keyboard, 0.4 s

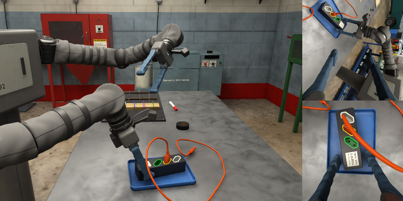R -22 430 647, 37 92 13, 33 0 -94, 70. L -10 201 850, -40 61 -69, -47 -78 -42, 84. Camera 466, 0 31 95, 100 0 0

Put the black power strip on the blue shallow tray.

R> a20 r51 s7 z19
